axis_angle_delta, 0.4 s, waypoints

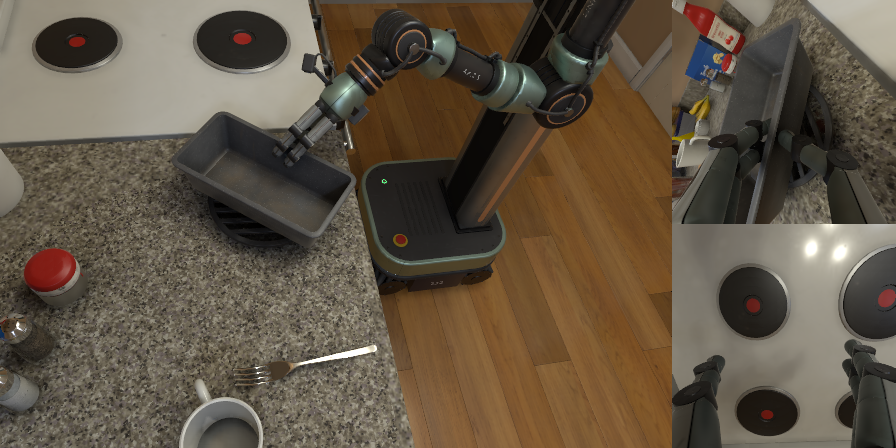R 656 -237 1062, 0 0 -100, 0 100 0, 126, tips 0 -75 146, 12 74 147, -12 74 147. L 550 333 979, 71 32 -62, -30 -67 -68, 0, tips 0 2 141, 12 -14 149, -12 -12 148. Camera 623 818 1558, -18 -51 -84, -98 17 11

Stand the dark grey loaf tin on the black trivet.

right position: 0.0 0.0 0.0
left position: -0.4 -0.4 1.3; rotation: -0.17 0.94 0.29 0.5; gripper: 3.1; thumb: 0.0 2.5 0.3; index: 0.0 -1.6 -0.3; middle: 0.0 -1.7 -0.2
